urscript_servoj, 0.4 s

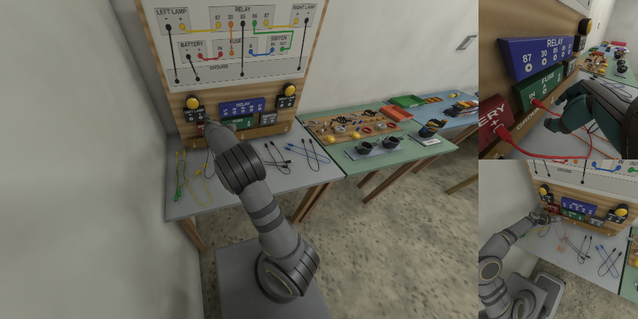R joints -33 35 -26 87 134 -36 -40, 651 33 159, 62 13 -77, 20 -98 0, 19, tips 13 18 104, 13 62 105, 6 36 62. Torso joints 517. Base. Head -15 48. Camera 16 139 668, 65 -17 -74, -26 -97 0
servoj([-0.5791, 0.6159, -0.4552, 1.5149, 2.3343, -0.6267, -0.6951])
rq_move(196)
set_thumb([0.013, 0.018, 0.104])
set_index([0.013, 0.062, 0.105])
set_middle([0.006, 0.036, 0.062])
set_torso([0.517])
set_base([0.000, 0.000, 0.0000])
set_head([-0.2602, 0.8390])

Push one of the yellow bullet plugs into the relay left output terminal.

servoj([-0.4359, 0.4809, -0.2530, 1.5455, 2.4450, -0.6490, -1.1998])
rq_move(194)
set_thumb([0.012, 0.018, 0.104])
set_middle([0.006, 0.037, 0.061])
set_base([0.000, 0.000, 0.0004])
set_head([-0.2591, 0.8386])
